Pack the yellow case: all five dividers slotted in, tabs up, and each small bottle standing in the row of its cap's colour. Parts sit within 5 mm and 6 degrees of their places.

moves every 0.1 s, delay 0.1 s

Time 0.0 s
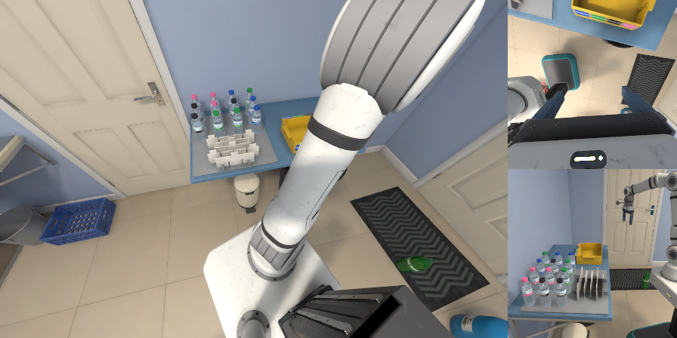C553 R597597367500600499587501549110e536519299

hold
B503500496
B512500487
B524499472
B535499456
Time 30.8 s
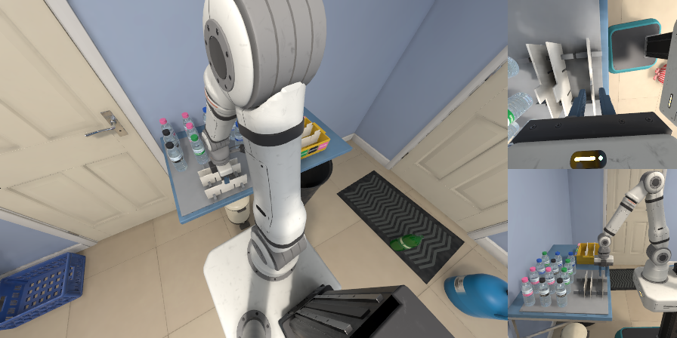C553 R474652349500600500544500410024e506518302

R500517500
R500514500
R500509500
hold
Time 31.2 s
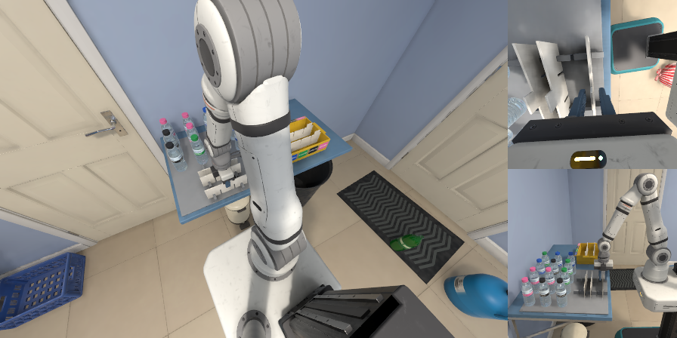C553 R475659349500600500544500410024e502521308

hold
R500499500500500500476
hold
hold
hold
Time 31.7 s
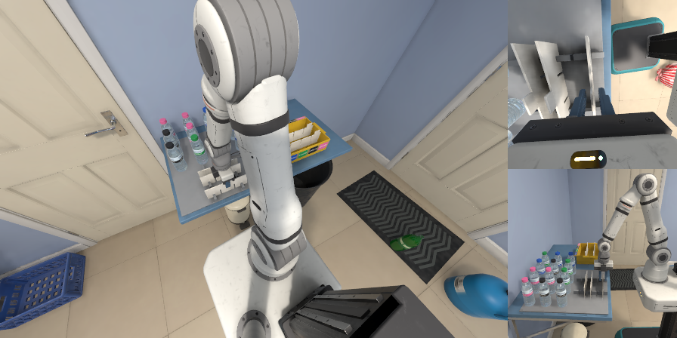C553 R475659350500600500544500410014e502521309

hold
hold
hold
hold
R500488500
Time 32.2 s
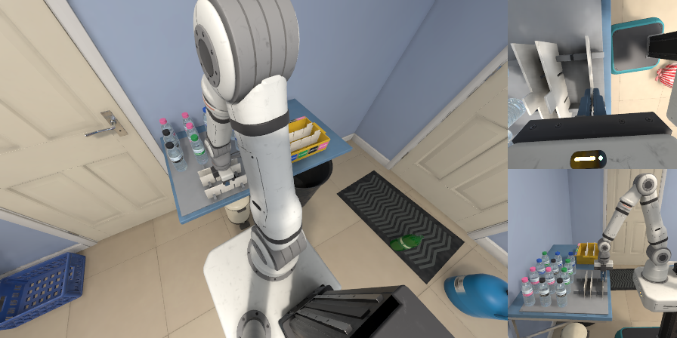C553 R475659350500600500544500410004e502521309

R500474500
R500458499
R501451500500499500500
R505455504500495500500
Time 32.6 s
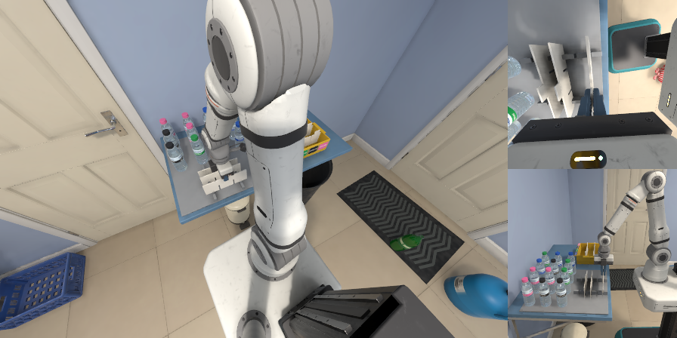C553 R474647349500600500544500410004e507518300

R512466509500490499500
R523480518500486499500
R532491526501484499500
R539497531501483499500
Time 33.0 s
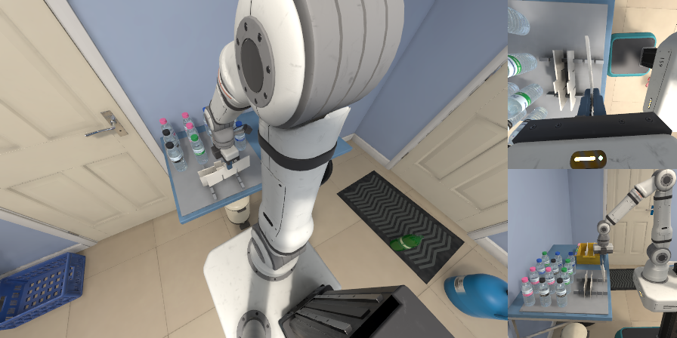C553 R481634355500600500557500418004e514516290

R542499534501482499500
R544500535501481499500
R544501535501481499500
R544501535501481499500
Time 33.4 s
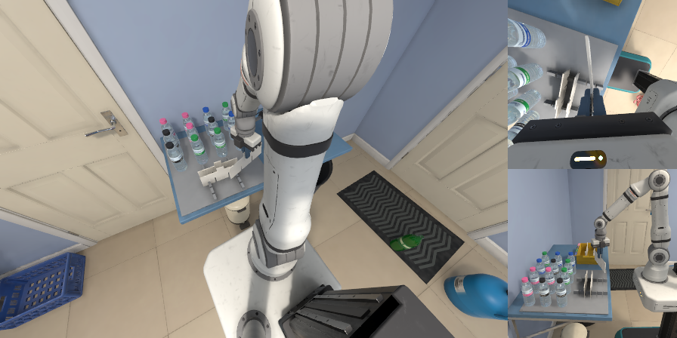C553 R501634370499600501578501438004e516517298

R544500535501481499500
R545500535501481499500
R545500535502481499500
R544500535502481498500
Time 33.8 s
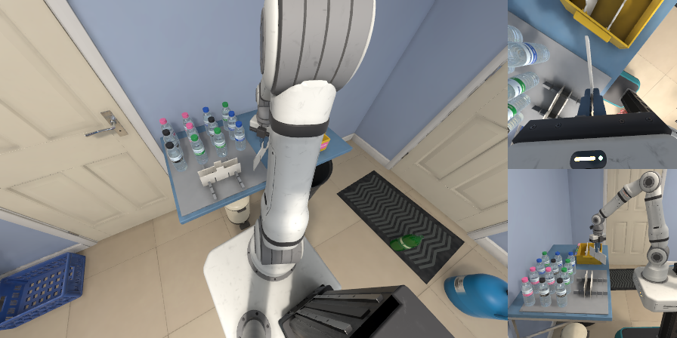C553 R517634382499600501591502458004e518518305

R544500535501481498500
R544500535501481499500
R544500535501481499500
R544500534501481499500
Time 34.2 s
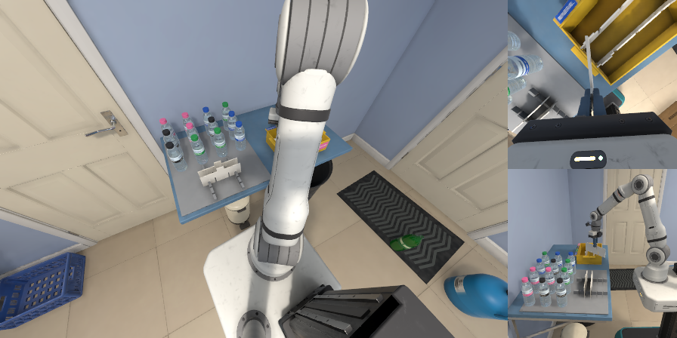C553 R535634397499600503599502484004e524522317

R543500535501481499500
R544501535501482499500
R544500535501482499500
R543500534501481499500
